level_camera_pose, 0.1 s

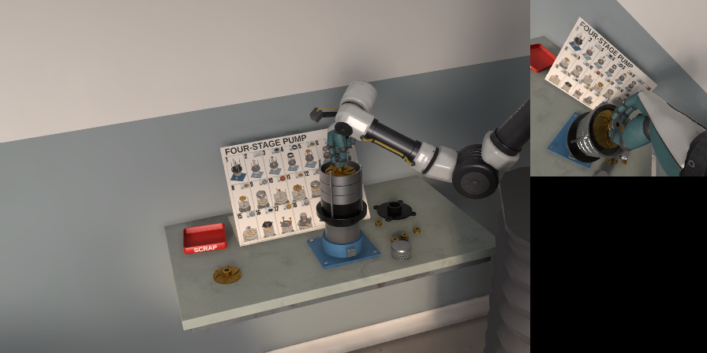R 144 600 1337, 0 100 -1, -25 1 97, 16, tips 16 31 124, 24 62 125, 6 63 125, -10 40 63, -21 39 57. Base. Camera 880, -4 43 90, 100 9 0
R536650584500600499475501597016t500500500i500500500m500500500r500500500l500500500 B500500500

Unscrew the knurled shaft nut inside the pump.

R536650585499600500432500573001t501525490i498488496m500489495r500500498l501501498
